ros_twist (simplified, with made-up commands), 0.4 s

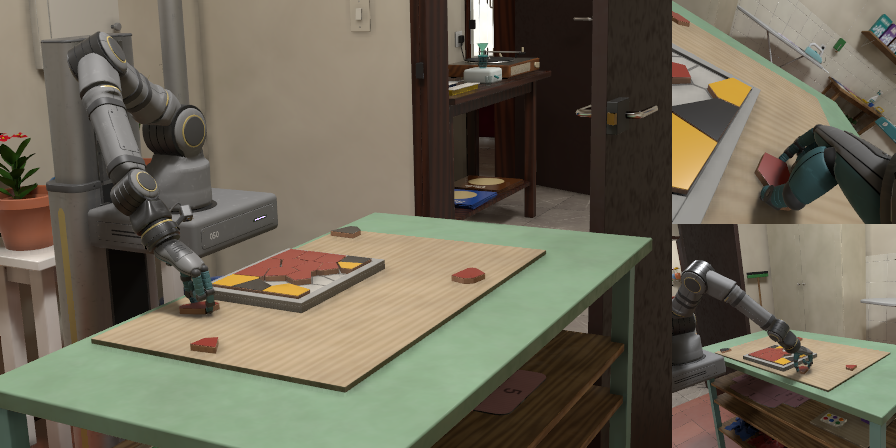R 380 -345 22, 9 18 -98, 93 -37 2, 22, tips 13 14 104, 13 61 105, 6 36 62. Base. Camera 1461 -1658 552, -51 83 -23, 85 52 -4

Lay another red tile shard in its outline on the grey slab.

twist: {linear: {x: 0.011, y: 0.001, z: 0.044}, angular: {x: 0.00, y: 0.00, z: -0.03}}
gripper: {position: 0.006}
thumb: {thumb_x: -0.001, thumb_y: 0.007, thumb_z: -0.001}
index: {index_x: 0.000, index_y: 0.000, index_z: 0.000}
middle: {middle_x: 0.000, middle_y: 0.000, middle_z: -0.010}
cmd_vel: {linear: {x: 0.000, y: 0.000}, angular: {z: 0.000}}
